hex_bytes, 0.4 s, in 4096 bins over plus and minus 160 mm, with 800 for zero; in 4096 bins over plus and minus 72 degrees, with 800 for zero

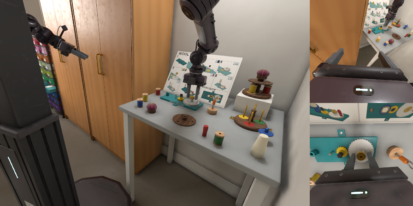R 220 290 772, 0 100 0, 82 0 -58, 37. L -399 120 898, 84 49 22, 30 -8 -95, 110. Base. Camera 347, 2 40 92, 100 -5 0

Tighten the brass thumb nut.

8028027FD7FD8082CFA94800800800800800800000800800800
